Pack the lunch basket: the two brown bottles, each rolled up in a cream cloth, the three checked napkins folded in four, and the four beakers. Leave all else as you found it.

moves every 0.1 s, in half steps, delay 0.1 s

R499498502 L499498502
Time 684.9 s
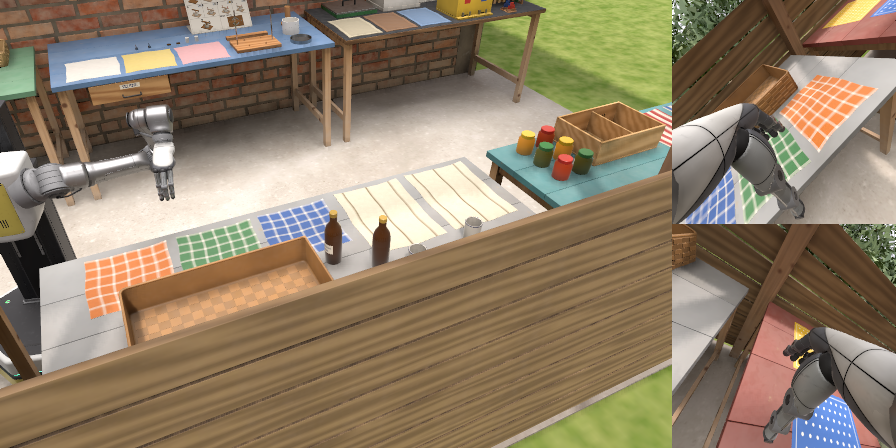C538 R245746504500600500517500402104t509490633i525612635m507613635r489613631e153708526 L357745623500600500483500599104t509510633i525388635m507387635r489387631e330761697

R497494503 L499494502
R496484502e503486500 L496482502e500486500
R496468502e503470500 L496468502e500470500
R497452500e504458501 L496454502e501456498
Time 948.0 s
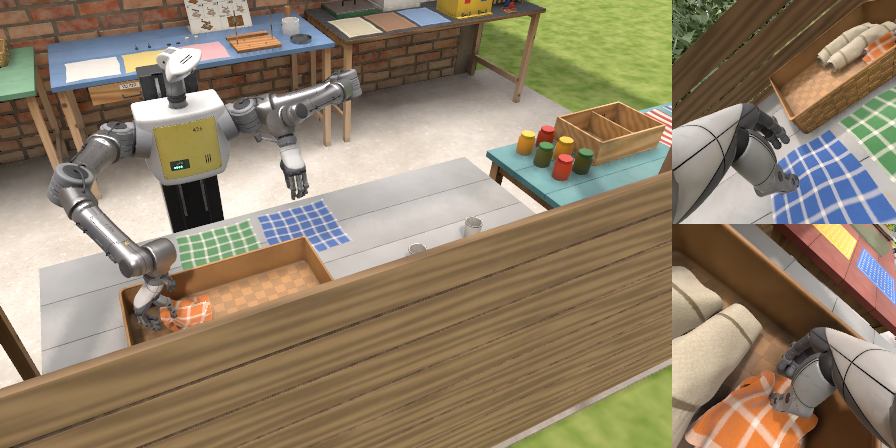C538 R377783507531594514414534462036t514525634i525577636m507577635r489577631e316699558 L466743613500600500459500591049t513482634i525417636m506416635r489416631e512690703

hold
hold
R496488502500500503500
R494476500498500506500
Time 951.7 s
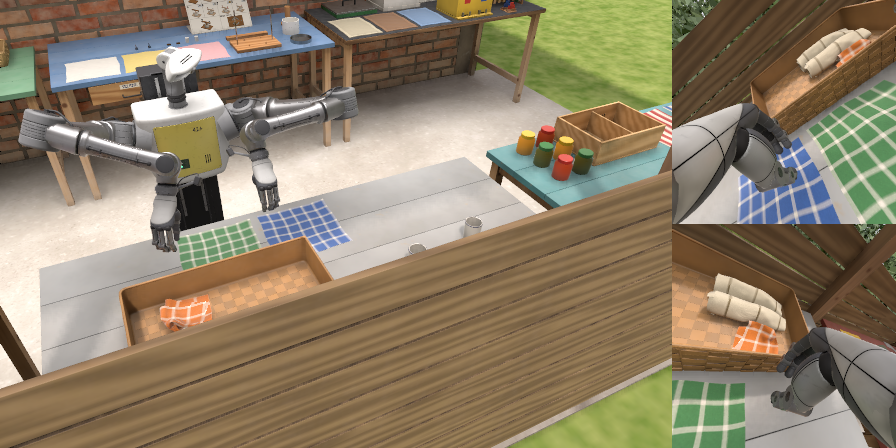C538 R379750558500600503492503400030t515528634i525574635m507574635r489574631e302663573 L441753606500600500459500591029t515472634i525427635m506427635r489426631e507693668

R499514560499464502500 L465514494
R499516560500464500500 L464512493
R498518558498466499500 L464512490
R498522556498466499500 L464512490
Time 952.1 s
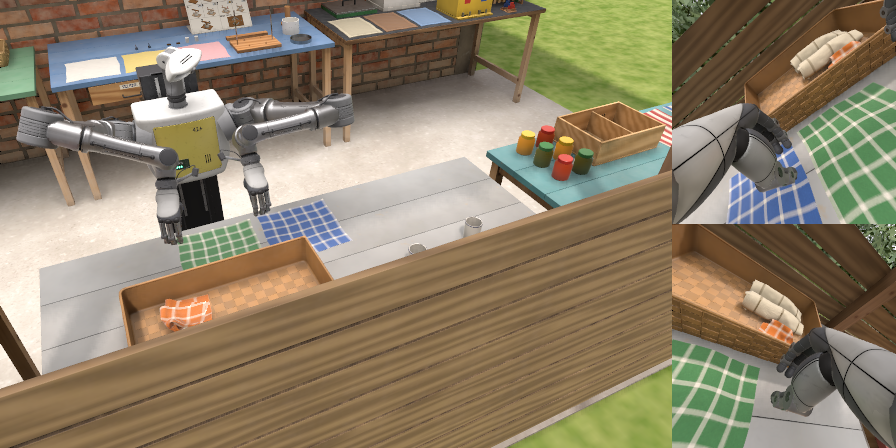C538 R380754570500600501518501402030t515528634i525574635m507574635r489574631e301663573 L433756604500600500459500591029t515472634i525427635m506427635r489426631e503694658

R499522554498466499500 L467512493
R499518544500472500500 L473510495
R499514533500480500500 L480506496
R499508517 L490502499
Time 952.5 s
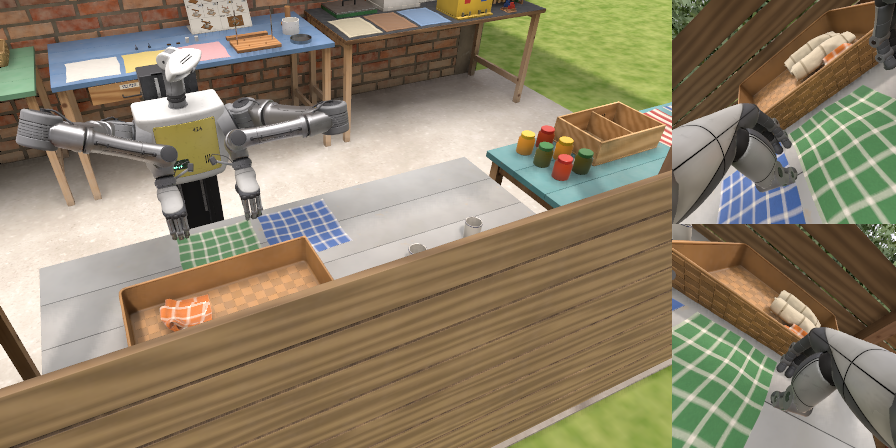C538 R380758580500600500539500408030t515528634i525574635m507574635r489574631e301664573 L427758602500600500459500591029t515472634i525427635m506427635r489426631e499696650

L496500502
hold
R499498502
hold
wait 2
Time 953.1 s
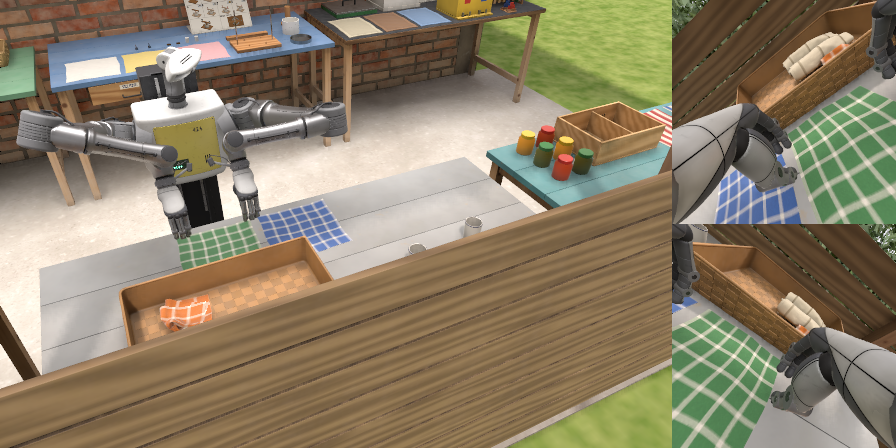C538 R379759581500600500541500409030t515528634i525574635m507574635r489574631e301664572 L427759602500600500459500591029t515472634i525427635m506427635r489426631e499696650

L500498503
hold
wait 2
R500512500e508504496 L500512497
R500530500500498500500e517514489 L501528493
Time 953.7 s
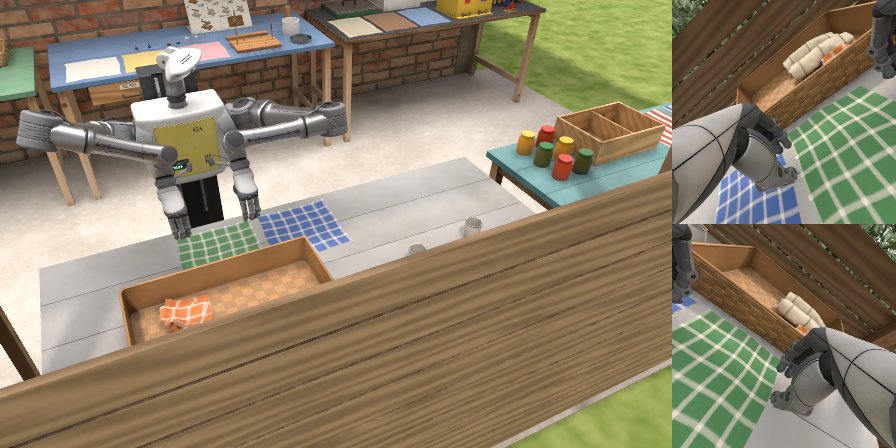C538 R379759581500600500541500409030t515528634i525574635m507574635r489574631e302664572 L427759602500600500459500591029t515472634i525427635m506427635r489426631e499696650

R503548500 L502546488
R501558498 L502558488
R500564500 L501564493
R499564502 L500564497500498500500
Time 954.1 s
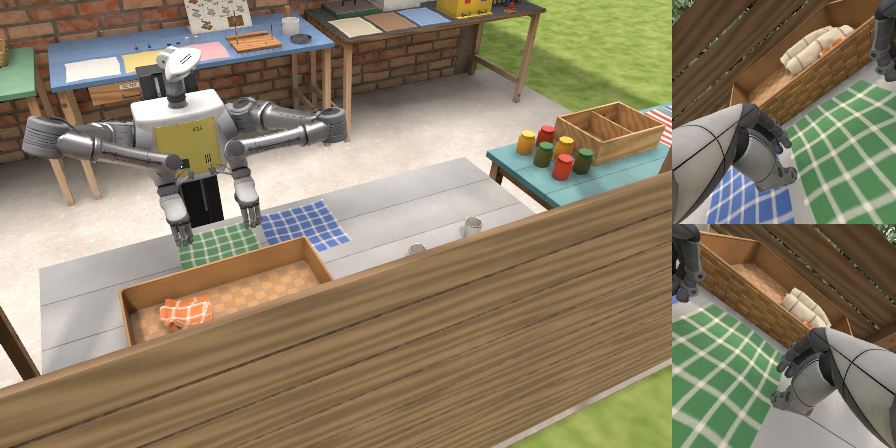C538 R380769580500600500542501409030t515528634i525574635m507574635r489574631e308671568 L427769600500600500459500591029t515472634i525427635m506427635r489426631e499704647

R500564503 L500564500
R499562502498500499500e531546479 L499562502
R499550502 L499550502
R499534502 L499536504
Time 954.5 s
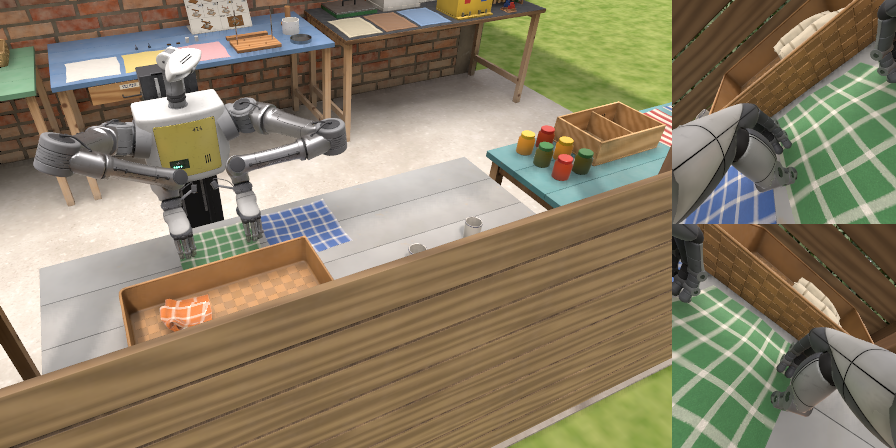C538 R380783580500600500542500409030t515528634i525574635m507574635r489574631e314680563 L427782599500600501458499591029t515472634i525427635m506427635r489426631e498713645

R499516502 L497516503
L499504502
hold
hold
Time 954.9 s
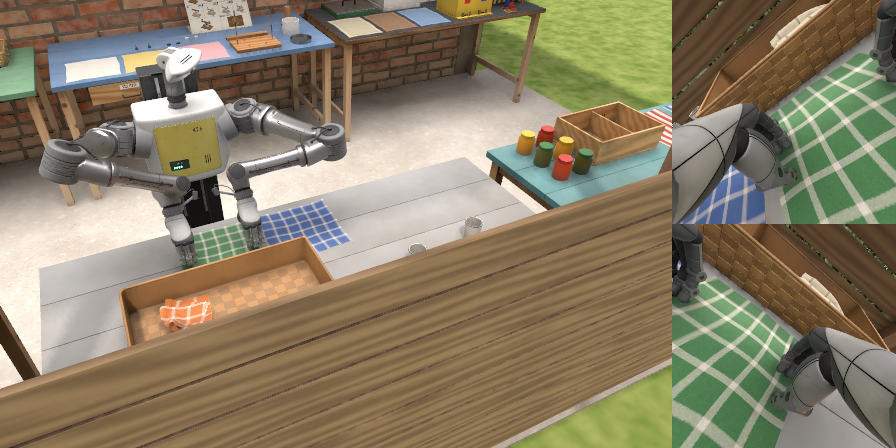C538 R380786580500600500542500409030t515528634i525574635m507574635r489574631e315682563 L427786600500600500459500591029t515472634i525427635m506427635r489426631e498715645

R500498503
R500500503 L499502502
L499504502
R499502502 L499506502
L499504502
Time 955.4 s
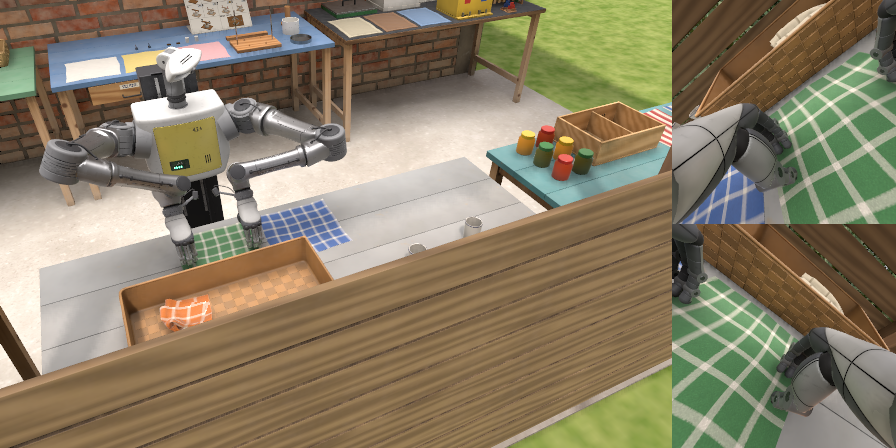C538 R380786580500600500542500409030t515528634i525574635m507574635r489574631e315683562 L427787600500600500459500591029t515472634i525427635m506427635r489426631e498715645

R499502502 L499504502
L499506502
hold
R499502502 L499504502
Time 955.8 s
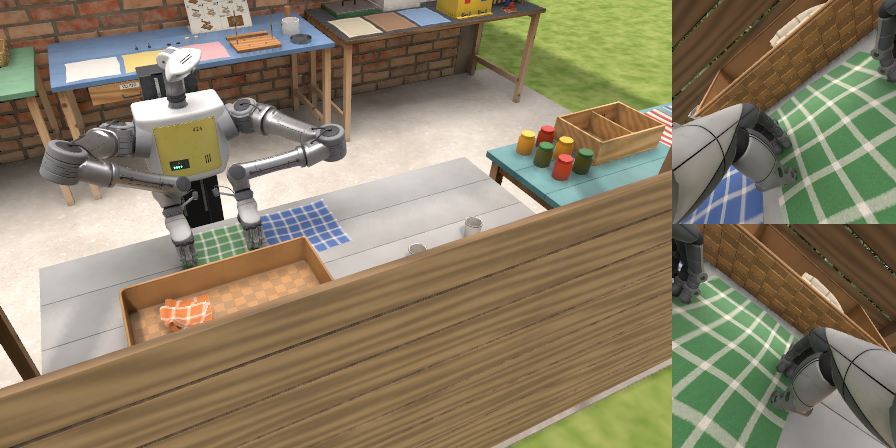C538 R380787580500600500542500409030t515528634i525574635m507574635r489574631e315683562 L427787599500600500458500591029t515472634i525427635m506427635r489426631e498715645

Lm500499500
hold
R500502500
hold
hold
Ri501500500 Li500499501
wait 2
R499502502t500503500i500497500m500497500r500497500 Lt500497500i500503500m500503500r500503500
Rt501504500i500496500m500495500r500495500 Lt501495500i500505500m500504500r500505500
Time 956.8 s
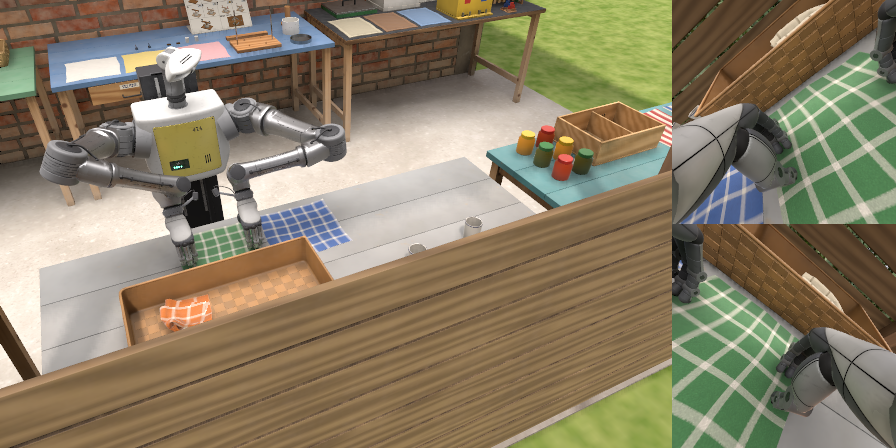C538 R380787580500600500542500409030t515527634i525573635m507574635r489574631e315683562 L427787599500600500458500591030t515472634i525427636m506426635r489426631e498715645

R499504502i500496500 Li500506500m500504500
Rt501504500i500496500m500495500r500495500 Lt501496500i500506500m500504500r500505500
R499502502t501504500i500496500m500495500r500495500 Lt501496500i500506500m500504500r500505500
Rt501504500i500496500m500495500r500495500 Lt501496500i500506500m500504500r500505500
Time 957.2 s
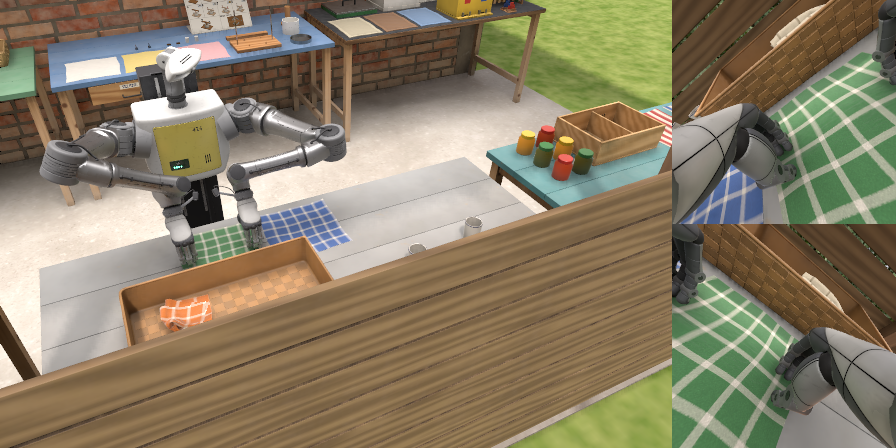C538 R380787580500600500542500409022t515530634i525568635m507568635r489568631e315683562 L427787599500600500458500591019t516467634i525433636m506431635r489432631e498715645

Rt501505500i500495500m500495500r500495500 Lt501496500i500506500m500504500r500505500
Rt501505500i500495500m500495500r500495500 Lt501496500i500506499m500504500r500505500
Rt501505500i500495500m500495500r500495500 Lt501496500i500506499m500504500r500505500
Rt501505500i500495500m500495500r500495500 Lt501496500i500506500m500505500r500505500
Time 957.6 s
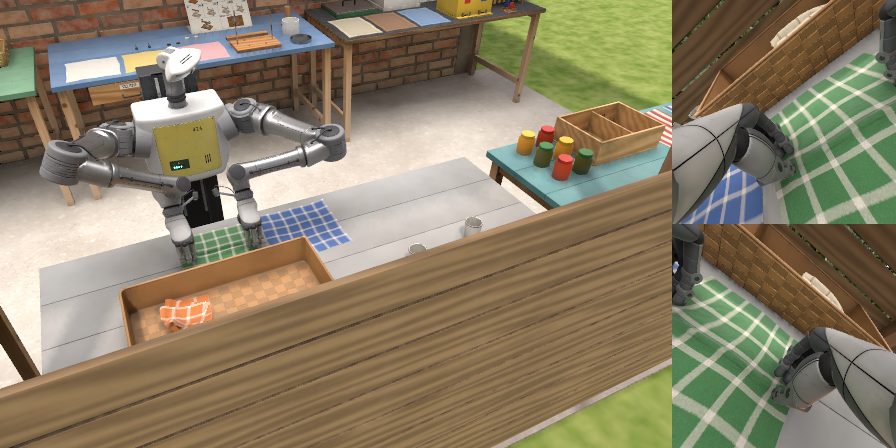C538 R380787580500600500542500409011t516534634i525563635m507561635r489561631e315683562 L427787599500600500458500591009t516463634i525440635m506436635r489439631e498715645

Rt501505500i500495500m500495500r500495500 Lt501496500m500504500r500505500
Rt501506500i499495500m500495500r500495500 Lt501495500i500505500m500505500r500505500
Rt501506500i499494500m500495500r500495500 Lt501495500i500506499m500505500r500505500
Rt501506500i500494499m500495500r500495500 Lt501494500m500505500r500504500
